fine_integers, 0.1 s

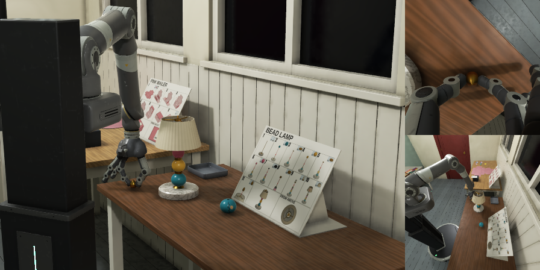R 624 149 35, 0 0 -100, -1 100 0, 19, tips 0 -23 175, 30 109 169, 0 19 177, -30 110 169. Base. Camera -1378 -1000 749, 90 38 -23, 39 -92 0
62382,14900,3481,-98,31416,12,1912,0,-2305,17530,3034,10897,16899,0,1937,17729,-3034,10984,16907,0,0,0

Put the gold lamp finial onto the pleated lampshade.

62573,14830,6807,-1073,31401,9,449,0,-1426,17233,3034,10115,17387,0,729,17320,-3034,10828,16976,0,-2,1
